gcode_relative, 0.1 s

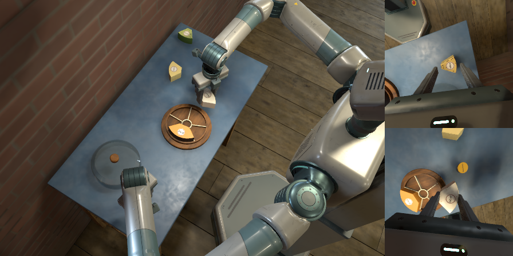R 529 -37 109, 0 -1 -100, -39 -92 1, 56. L 476 441 72, 0 0 -100, 9 100 0, 72. Camera 233 623 1255, 20 -40 -89, -82 -57 7

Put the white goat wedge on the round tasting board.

T1 G91 G1 X-1.4 Y12.2 Z-2.4 A-0.1 B0.0 C0.6 S52.9
